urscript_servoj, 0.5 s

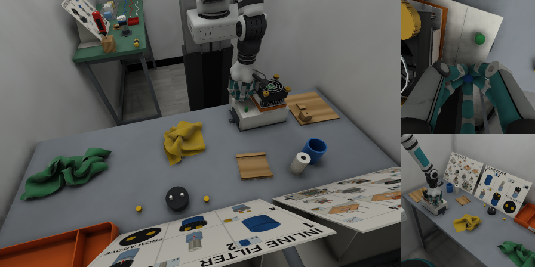R joints -3 21 133 0 25 130, 434 18 104, 0 0 -100, -61 -79 0, 13, tips 0 -14 146, 13 -4 146, 8 11 146, -9 12 146, -14 -5 146. Torso joints 774. Base. Camera 979 -234 578, -64 9 -76, 20 98 -6
servoj([-0.0448, 0.3745, 2.3282, 0.0031, 0.4364, 2.2692])
rq_move(235)
set_thumb([0.000, -0.014, 0.146])
set_index([0.013, -0.004, 0.146])
set_middle([0.008, 0.011, 0.146])
set_ring([-0.009, 0.012, 0.146])
set_little([-0.014, -0.005, 0.146])
set_torso([0.774])
set_base([0.000, 0.000, 0.0000])

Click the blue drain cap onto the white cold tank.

servoj([-0.0429, 0.3905, 2.3280, 0.0038, 0.4202, 2.2666])
rq_move(255)
set_thumb([0.000, -0.008, 0.143])
set_index([0.008, -0.002, 0.143])
set_middle([0.004, 0.006, 0.143])
set_ring([-0.006, 0.006, 0.143])
set_little([-0.008, -0.004, 0.143])
set_base([0.000, 0.000, -0.0004])
